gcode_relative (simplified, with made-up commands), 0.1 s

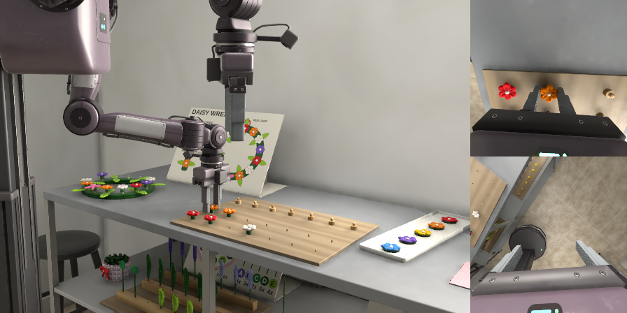R 393 -329 331, 0 0 -100, 0 -100 0, 110. L 381 249 27, 0 0 -100, 71 70 0, 34. Base. Camera 322 -1132 434, 9 98 -18, 100 -9 1

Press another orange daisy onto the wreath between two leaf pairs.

T2 G91 G1 X-0.1 Y0.3 Z2.8 A0.0 B-0.2 C0.0 S26.5
